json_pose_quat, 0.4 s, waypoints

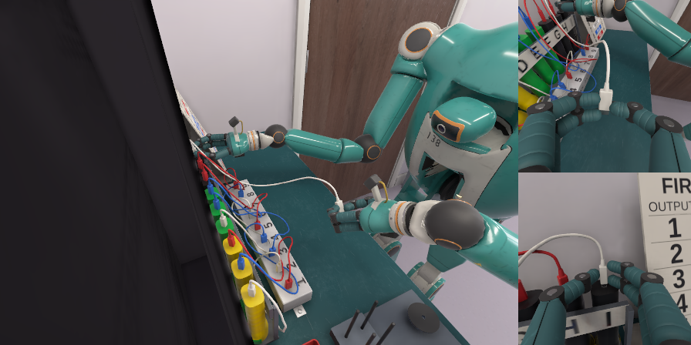R 684 -386 197, 96 -28 -3, -28 -96 0, 10, tips 0 -15 144, 12 12 147, -12 11 147. L 473 -23 171, 12 -80 -58, -99 -11 -6, 10, tips 0 15 129, 12 -13 130, -12 -11 130. Base. Camera 808 253 633, -34 -68 -65, -88 47 -4
{"right": {"position": [0.684, -0.386, 0.197], "rotation": [0.097, 0.712, -0.101, 0.688], "gripper": 0.010, "thumb": [0.000, -0.015, 0.144], "index": [0.012, 0.012, 0.147], "middle": [-0.012, 0.011, 0.147]}, "left": {"position": [0.473, -0.023, 0.171], "rotation": [0.285, 0.653, -0.604, 0.357], "gripper": 0.010, "thumb": [0.000, 0.015, 0.129], "index": [0.012, -0.013, 0.130], "middle": [-0.012, -0.011, 0.130]}, "base": [0.000, 0.000, 0.000]}

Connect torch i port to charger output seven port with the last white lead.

{"right": {"position": [0.687, -0.386, 0.202], "rotation": [0.097, 0.719, -0.101, 0.680], "gripper": 0.008, "thumb": [0.000, -0.017, 0.145], "index": [0.012, 0.006, 0.147], "middle": [-0.012, 0.009, 0.146]}, "left": {"gripper": 0.000, "thumb": [0.000, 0.006, 0.124], "index": [0.012, -0.004, 0.126], "middle": [-0.012, -0.005, 0.128]}}
